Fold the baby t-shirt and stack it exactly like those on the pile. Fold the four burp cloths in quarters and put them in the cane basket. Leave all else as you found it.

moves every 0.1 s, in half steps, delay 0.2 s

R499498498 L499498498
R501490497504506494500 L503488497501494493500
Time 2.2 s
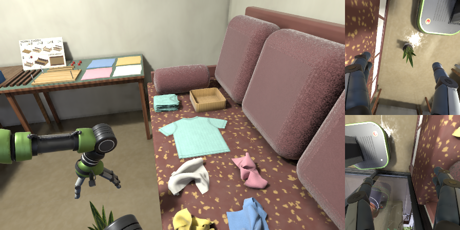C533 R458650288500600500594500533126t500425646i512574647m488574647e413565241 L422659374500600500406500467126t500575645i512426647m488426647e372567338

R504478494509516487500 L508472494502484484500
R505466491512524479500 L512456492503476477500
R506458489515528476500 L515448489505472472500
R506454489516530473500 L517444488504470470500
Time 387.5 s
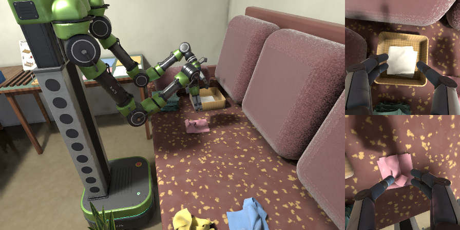C533 R529652501523596485498485401034t500474645i512525646m488525646e445634460 L545642573549587507515500401060t500539645i512462646m488462646e439631566

R500492491
hold
hold
hold
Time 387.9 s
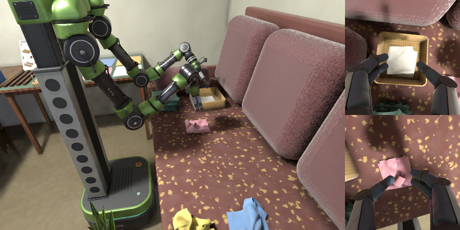C533 R529650498526596490497491400034t500474645i512525646m488525646e443635458 L545642573549587507515500401060t500539645i512462646m488462646e439631566

R494512496510496507500t500491500i500509500m500509500
R490526493522492514500t500485500i500515500m500515500
R487536491531488519500
R487540491536488521500
R486540489536486521500
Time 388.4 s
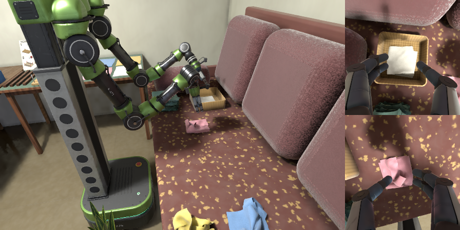C533 R529652498522598497500497400054t500463645i512535647m488535647e443636456 L545642573549587507515500401060t500539645i512462646m488462646e439631566

R486542489536486521500
R487542491536486521500
R485542491536486521500
R487542491536488521500
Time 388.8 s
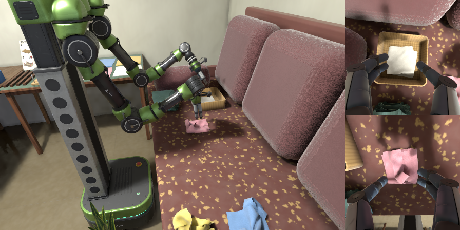C533 R527658497511598515506515401063t500459645i512539646m488539646e442636453 L545642573549587507515500401060t500539645i512462646m488462646e439631566

R488542492533488520500
R490540498524492515500
R492538506
R494538511
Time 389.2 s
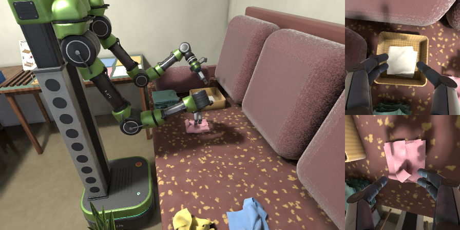C533 R524666496496593537510537408064t500459645i512540646m488540646e443636449 L545642573549587507515500401060t500539645i512462646m488462646e439631566

R494538516
R493528523
R494518529
R493510534
